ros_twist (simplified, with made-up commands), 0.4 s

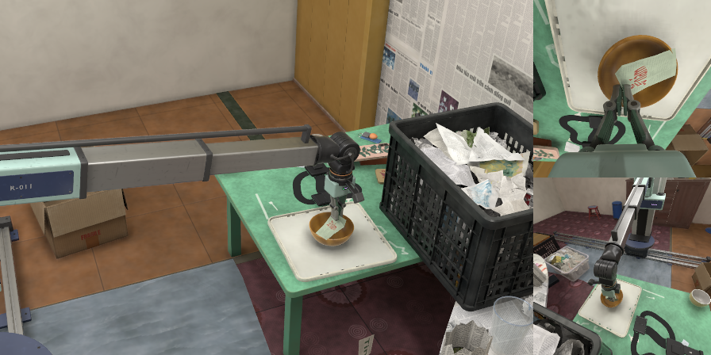R 1052 67 80, 0 0 -100, -99 -13 0, 1. Camera 270 -1263 1265, 32 76 -57, 93 -38 1

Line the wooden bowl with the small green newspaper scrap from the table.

twist: {linear: {x: 0.010, y: 0.008, z: -0.001}, angular: {x: 0.00, y: 0.00, z: 0.00}}
gripper: {position: 0.030}
